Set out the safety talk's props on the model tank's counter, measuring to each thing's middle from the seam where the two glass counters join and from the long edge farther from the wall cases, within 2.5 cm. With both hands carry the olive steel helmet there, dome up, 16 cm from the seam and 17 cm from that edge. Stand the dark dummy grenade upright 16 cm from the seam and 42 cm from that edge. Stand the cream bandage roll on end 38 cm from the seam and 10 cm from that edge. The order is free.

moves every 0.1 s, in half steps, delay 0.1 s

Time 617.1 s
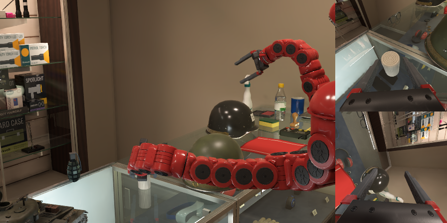C513 R578566701438550561482416551080e643569637 L475644597500556583600500501068e522610524

L503496497493500502500
L501494496484498503500
L502490494472496503500
L503488492463494504500
L501484490456492506500
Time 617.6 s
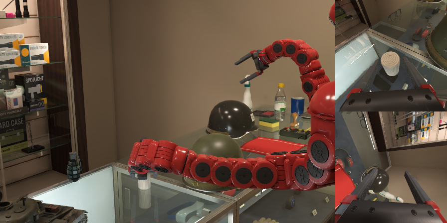C513 R578566700439550561482416551080e643569637 L475644597499561579600501501068e522608525

L501484490451492507500
L497480489449490508500
L498478487449490508500
L499480485449490508500
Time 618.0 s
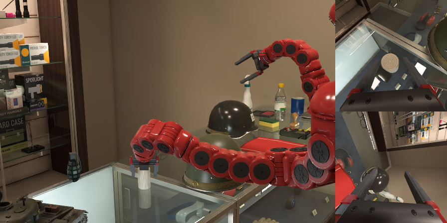C513 R578566701439550561482416551080e643569637 L475642596493580560600505505068e523598536

L499478485453492508500
Re496500501 L498478487460494506500e512430565
Re496500501 L500484487469494504500e514438553
L501490490e513456536
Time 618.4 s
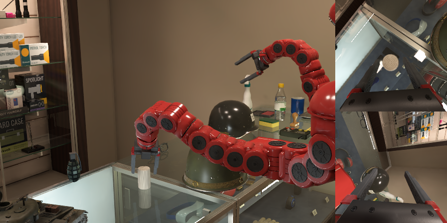C513 R578566701439550561482416551080e643569637 L475639595489590542599509507068e524591543

Re496500501 Le508474520
hold
hold
hold
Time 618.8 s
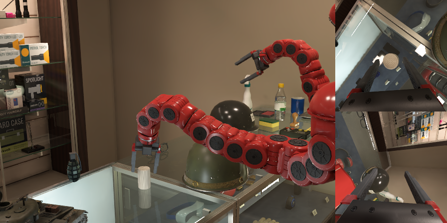C513 R578566701439551561482416551080e643569638 L475638594487593534599511508068e526586547

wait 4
L503498499
hold
hold
L502500501500500500497
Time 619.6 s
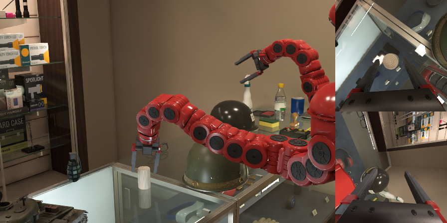C513 R578566701439550561482416551080e643569638 L475638594487593534599511508068e526586548

L502502501500500500496
hold
L501500498500500500497
hold
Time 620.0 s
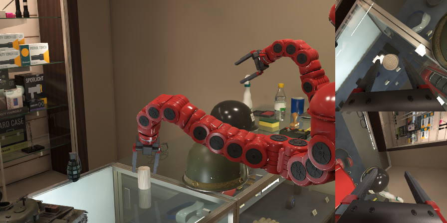C513 R578566701439550561482416551080e643569638 L475639594487593533599511508061e526586548

L501498498500500500497
hold
L501498496500500500497
L501498496
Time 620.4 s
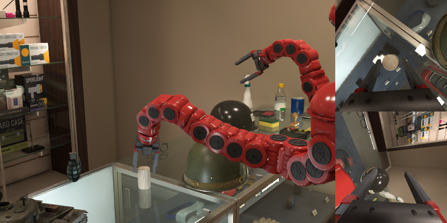C513 R578566701438550561482416551080e643569638 L475639594487593533599511508055e526586548

L501498496500500500497
hold
L501498498500500500497
hold
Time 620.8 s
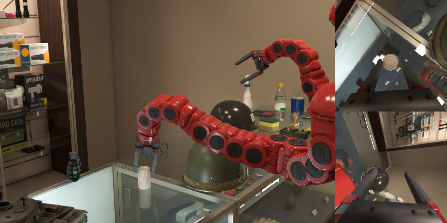C513 R578566701438550561482416551080e643569638 L475639594487593533599511508049e526586548

L501498496500500500497
L501498496
L501498496500500500497
hold
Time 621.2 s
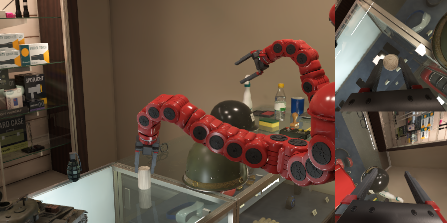C513 R578566701439550561482416551080e643569638 L475639594487593533599511508044e526586548

L501498496502500501497
hold
L501498496500500500497
hold
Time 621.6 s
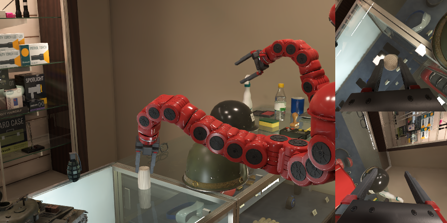C513 R578566701439550561482416551080e643569638 L475639594487593533599511508038e526587548

L501498498500500500497
hold
L501498498500500500497
hold
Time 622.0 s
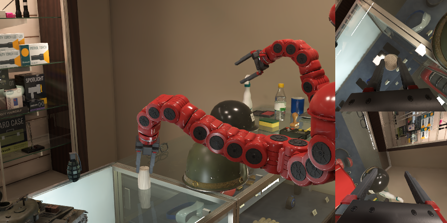C513 R578566701438550561482416551080e643569638 L475639594487593533599511508034e526586548

L501498498500500500497
L501498496
L501498496502500501497
L501498496
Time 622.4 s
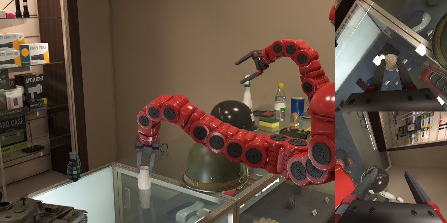C513 R578566701439550561482416551080e643569638 L475639594487593533599511508030e526586548

L501496496500500500497
L501482498
L501466498
L501454498500500500497
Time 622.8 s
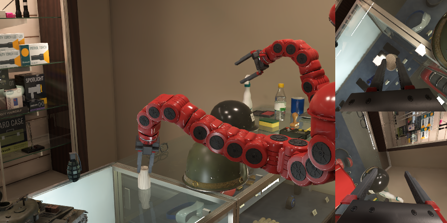C513 R578566701439550561482416551080e643569638 L475637594487593533599511508028e526585548

L501452496
hold
L499480496
L501490496
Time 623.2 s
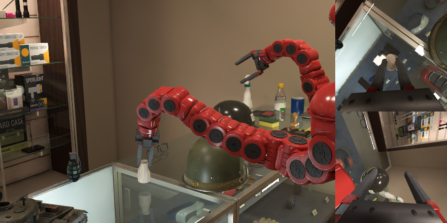C513 R578566701439550561482416551080e643569638 L475632594487593533599511508027e526580548

hold
hold
hold
L492494499508498501500
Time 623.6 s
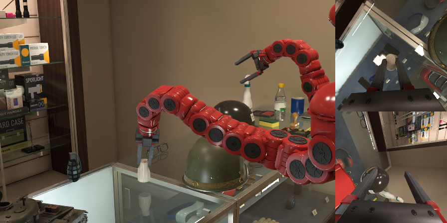C513 R578566701439550561482416551080e643569638 L475631594487593533599511508027e526580548

L480488502516494503500
L465480503526490504500
L451470501535486508500
Re496500501 L441464499541484510500e489524456
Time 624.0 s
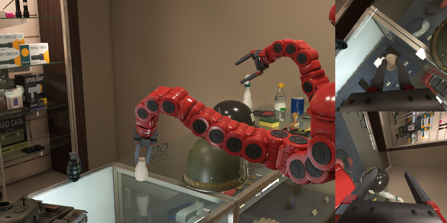C513 R578566701439551561482416551080e643569638 L472630595485590540599512511027e526580547

L435460499547480511500
L431460498547480511500
L430460500547478511500
Re496500501 L427458499547476511500e490530461
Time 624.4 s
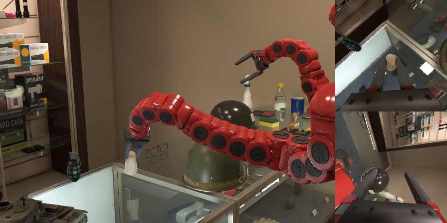C513 R578566701438550561482416551080e643569638 L462625595476578557596513523027e525583540

Re503494497 L427458499547476511500e487540462
Re504494499 L424458494547474511500e486540466
L422458493547474511500e489530471
Re500498500 L420456492547472510500e489520477
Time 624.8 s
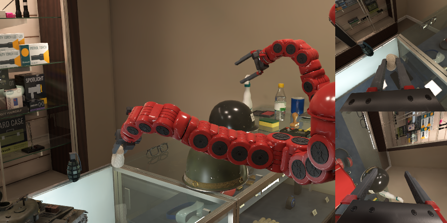C513 R578565701439550561482416551080e643569637 L451619596464562570592511538027e523588534

L418458492546472509500
L415458490546470509500e485516489
L413458488544468506500
L416462487542466506500
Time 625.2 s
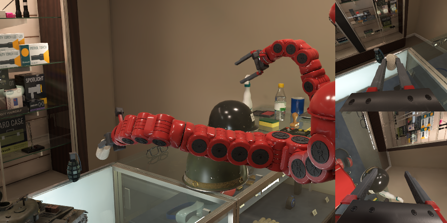C513 R578566701439550561482416551080e644569637 L439613595451542576585504552027e521590531

L414458486543466504500e475530500
L415460484541464503500e474530502
L411462481540464501500e470528507
L415470482540462499500
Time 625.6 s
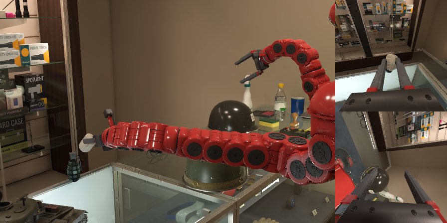C513 R578565700438550561482416551080e644569637 L424606593436523573573491567027e517593530

L415468482539462498500
L422466482536462499500
L430470483532464498500
L447476482526470498500
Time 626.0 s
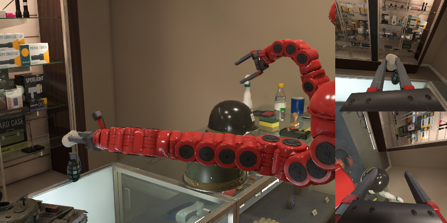C513 R578566701439550561482416551080e644569637 L411602590423511563559477577027e512595531

L461484483520476498500
hold
hold
hold
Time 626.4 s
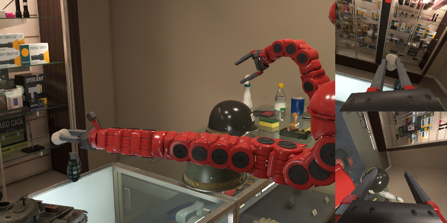C513 R578566701439550561482416551080e644569637 L406601589417507556551470580027e510595532

L503494497500498500500
hold
hold
hold
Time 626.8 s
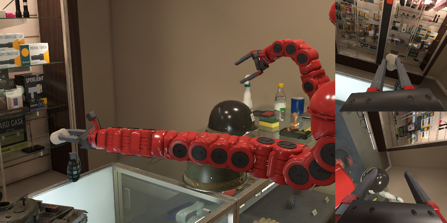C513 R578565700438550561482416551080e644569637 L406600588417507555550469581027e510594532

L505500497
R503506499e497508501 L505508497e498512499
R503520499 L505520497
R501538498e496540501 L505536497e498542499
R499552496e494556500 L505552497e499556497
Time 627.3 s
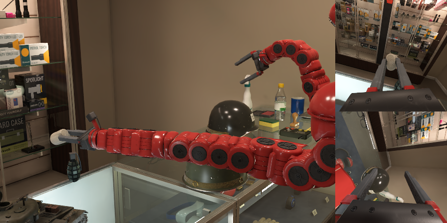C513 R578567701439551561482416551080e644570637 L406601588417507555550469581027e510595532

R501566496e496568499 L503566497e497572497
R501568496e496570501 L504568495e499574497
R503562499e497564501 L503560497e497566497
R501556498e497560501 L504556495e498562499
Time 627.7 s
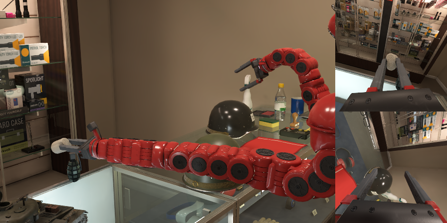C513 R578576700439551561482416551080e643579637 L406611589417507555550470581027e510604532

R503558499e497560501 L505556497e498564499
R501562496e497564501 L506560496e501566498
R501564496e497566501 L505562497e501566498
R501562498e497564501 L503562497e498566499
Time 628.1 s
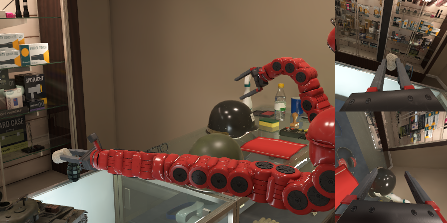C513 R578586700439550561482416551080e643591637 L406621589417507555550469581027e510616532

R501560498e497562501 L503562497e498566499
R501560498e497562501 L504562495e498566499
R501558496e499560502 L504558495e501562498
R501548496e501550503 L505546497e500552500
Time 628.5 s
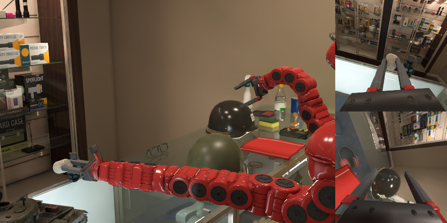C513 R578595701439550561482416551080e643598637 L406630589416507555550470581027e510624532

R501532498 L505530497e499536502
hold
hold
hold
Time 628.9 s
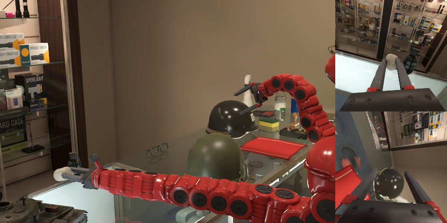C513 R578601701439550561482416551080e643604637 L406636589417507555550469581027e510630532

hold
hold
L503498497
hold
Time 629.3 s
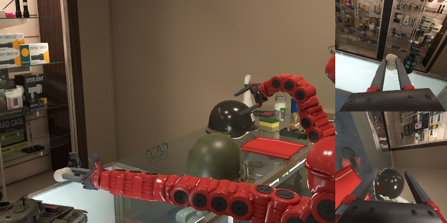C513 R578602701438550561482416551080e643605637 L406636589417507555550470581027e510630532

L504502501502498501500
L508510509504492499500
L511518516509486499500
L516522522509482497500
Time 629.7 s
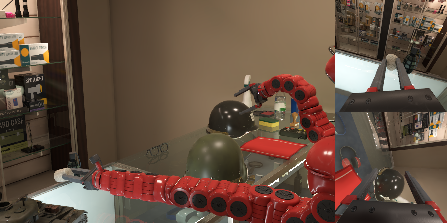C513 R578602700439550561482416551080e643605637 L406637589416507553549469581027e510631533

L516520522509484499500
L518512521
L517506518504496499500
L514500515502500501500
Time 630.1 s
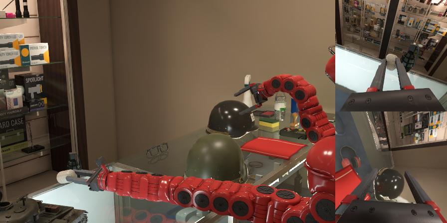C513 R578602701439550561482416551080e643605637 L408640594412505547543465583027e514634540

L513500513500504500500
hold
L508500503500502500500
L506498500
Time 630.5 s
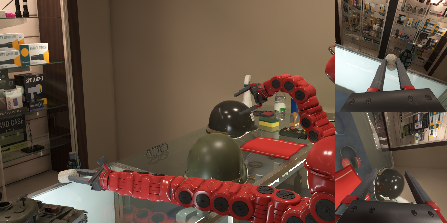C513 R578602701439550561482416551080e643605637 L409640595413505548544465583027e514635540

hold
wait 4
L504498495
hold
hold
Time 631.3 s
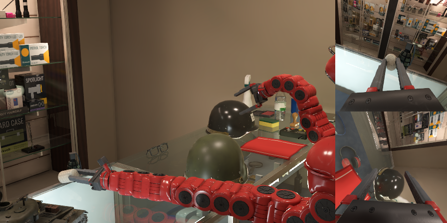C513 R578602701439550561482416551080e643605637 L409641596413505548544465583027e514635540

L506496496
hold
hold
hold
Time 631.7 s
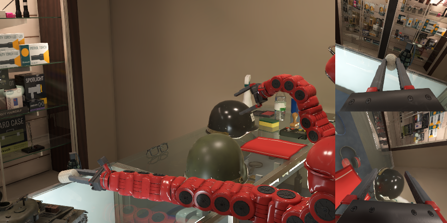C513 R578602701439550561482416551080e643605637 L410640595413505548544465583027e515635541

L504498493490508505500
L505498491482514511500
L504498489474522515500
L503500491472524516500
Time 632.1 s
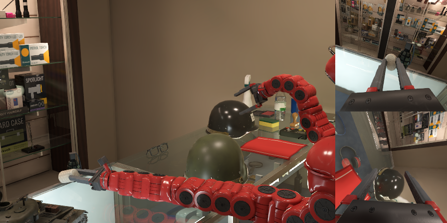C513 R578602701438550561482416551080e643605637 L410640595414505550546468583027e515635540

L506500496479520512500
L507498498
L511496506494508504500
L511494506
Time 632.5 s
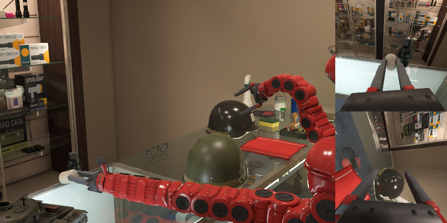C513 R578602700439550561482416551080e643605637 L410641595419506558556482581027e512637535

L509494505499504502500
R501498496
hold
hold
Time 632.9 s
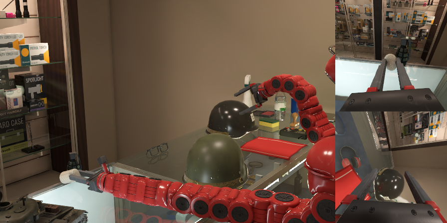C513 R578602701438550561482416551080e643605637 L411641596420506560558483580027e511637534

L505496497
hold
R501496498
R501496498 L505498497503500499500
L506498502506500494500
L508498507512502489500
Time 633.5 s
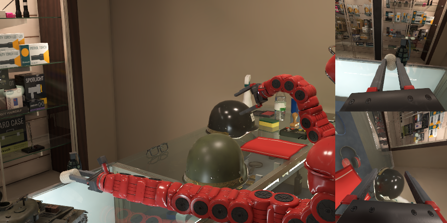C513 R578602700439550561482416551080e643605637 L411641596420506560558483579027e511637534

L511498512517504487500
L510500514520506485500
L512500515515508488500
L514500515
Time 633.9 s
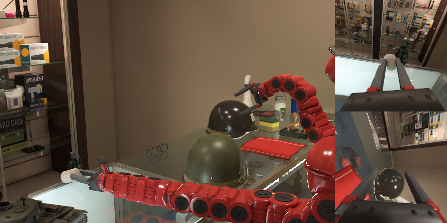C513 R578602700438550561482416551080e643605637 L411641598421506561558474577027e511637534

L516498514503506497500
L518500515501506498500
L516498510
L511498504
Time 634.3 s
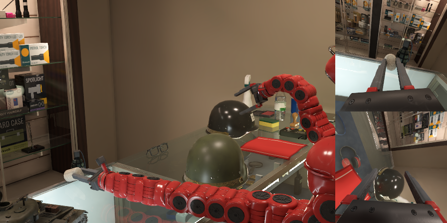C513 R578602701439550561482416551080e643605637 L413641601423506564560469574027e510636534

hold
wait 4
L507498498
hold
hold
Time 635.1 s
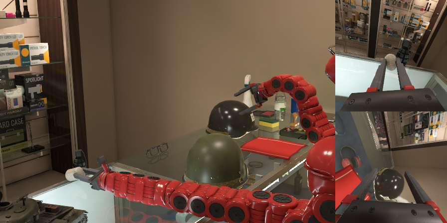C513 R578602700438550561482416551080e643605637 L414641602424507565560469574027e510636534

hold
hold
L503496492
L499494489502496501500
L496494492502488501500
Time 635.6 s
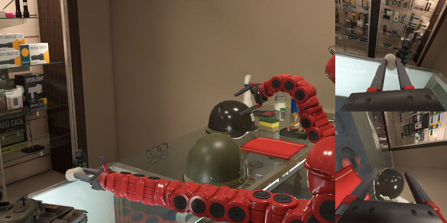C513 R578602700439550561482416551080e643605637 L414641602424507565560469574027e510636534

L497496497502480501500
L502496507500476500500
L508498513500476500500
L513498513
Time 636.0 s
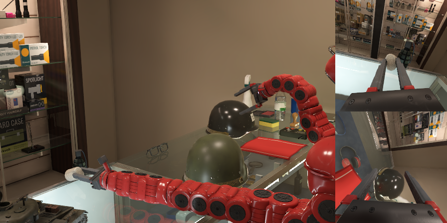C513 R578602700439550561482416551080e643605637 L413641602420506559555469578027e512636538

L515496513500488500500
L513492506497494497500
L514488503494500494500
L514488496493504489500
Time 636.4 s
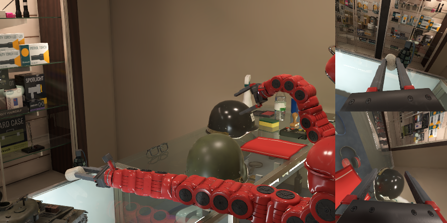C513 R578602701438550561482416551080e643605637 L414641604415506553548469582027e516634543

L515488494493506489500
L515492492495506490500
L513492492494506492500
L511494493
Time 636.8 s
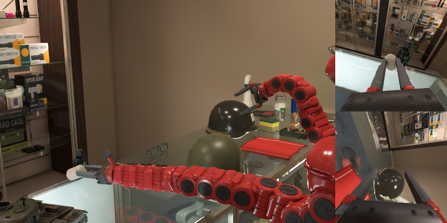C513 R578602701439550561482416551080e643605637 L415640604417512554549470582027e517626544

hold
hold
L505496497501500498500
L504496495
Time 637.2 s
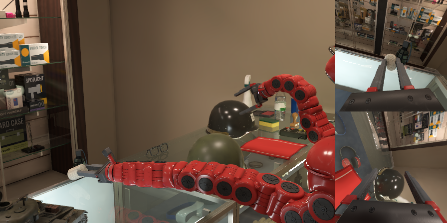C513 R578602701439550561482416551080e643605637 L416639604418515555549470582027e517622543

hold
hold
L499498489
L493496483
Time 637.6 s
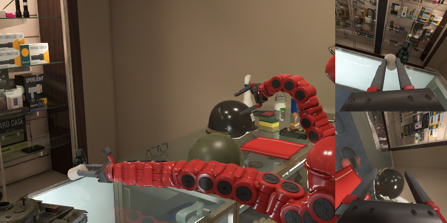C513 R578602701439550561482416551080e643605637 L416639603418516555549470582027e517622543

L487494475
L486492472
L485490480504498506500
L490490492506494513500
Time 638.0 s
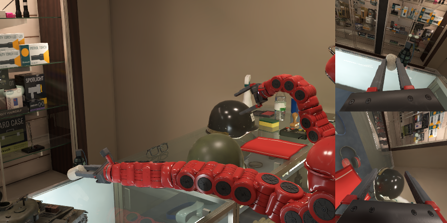C513 R578602701438550561482416551080e643605637 L414639601418516555549470582027e515622541

L491490503509492518500
L496494507511490518500
L499496504510492514500
hold
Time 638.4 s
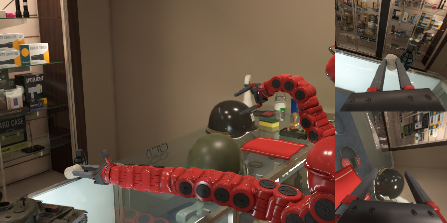C513 R578602701439551561482416551080e643605637 L412638601415507552548470582027e515631542

hold
L503494497
hold
hold
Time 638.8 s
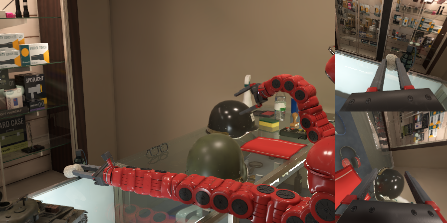C513 R578602701438550561482416551080e643605637 L412638602414504551548469582027e515633542

hold
hold
L506510496500502500500
L506520496499504497500
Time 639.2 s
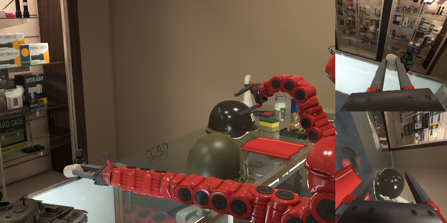C513 R578602701438550561482416551080e643605637 L412638602414504551548469582027e515633542

L508522501
L513514506
L516502510497502495500
L520494511494500492500
